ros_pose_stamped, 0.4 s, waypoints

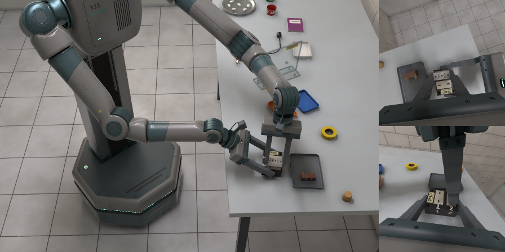R 759 220 23, 63 56 -54, 67 -74 0, 90. L 783 210 67, 17 -20 -96, -75 -66 0, 49. Camera 1338 -592 1332, -52 40 -75, 62 78 -2
right_pose: {position: {x: 0.7586, y: 0.2202, z: 0.0231}, orientation: {x: -0.820, y: -0.313, z: -0.447, w: 0.171}}
right_gripper: {position: 0.0898}
left_pose: {position: {x: 0.7829, y: 0.2099, z: 0.0672}, orientation: {x: 0.904, y: -0.406, z: 0.120, w: 0.056}}
left_gripper: {position: 0.0488}

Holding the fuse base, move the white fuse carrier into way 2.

right_pose: {position: {x: 0.7573, y: 0.2182, z: 0.0129}, orientation: {x: -0.821, y: -0.313, z: -0.447, w: 0.170}}
right_gripper: {position: 0.0795}
left_pose: {position: {x: 0.7830, y: 0.2098, z: 0.0458}, orientation: {x: 0.904, y: -0.406, z: 0.120, w: 0.057}}
left_gripper: {position: 0.0389}
